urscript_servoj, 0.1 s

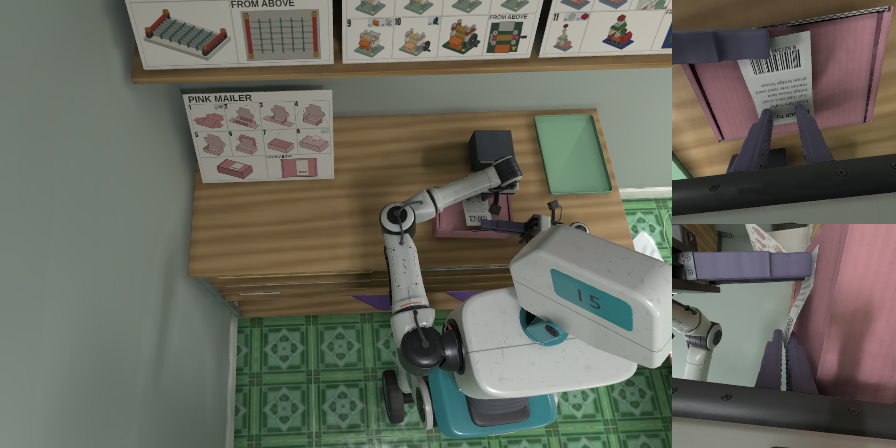R joints 2 47 -28 109 -48 42 -3, 400 -59 885, 26 96 -4, -1 -4 -100, 6. L joints 82 2 -82 79 -109 92 -113, 492 -59 881, 17 -3 -98, 15 99 0, 32. Torso joints 323. Base. Camera -40 438 2203, 35 -5 -93, -13 -99 0
servoj([0.0383, 0.8135, -0.4906, 1.9091, -0.8336, 0.7249, -0.0536]) # right
rq_move(243) # right
servoj([1.4263, 0.0367, -1.4263, 1.3840, -1.9004, 1.6104, -1.9720]) # left
rq_move(191) # left
set_torso([0.323])
set_base([0.000, 0.000, 0.0000])

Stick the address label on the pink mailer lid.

servoj([0.0107, 0.8235, -0.4814, 1.9320, -0.8304, 0.7152, -0.0612]) # right
rq_move(225) # right
servoj([1.4155, 0.0350, -1.4359, 1.3774, -1.9056, 1.6001, -1.9745]) # left
set_torso([0.322])
set_base([0.000, 0.000, -0.0004])
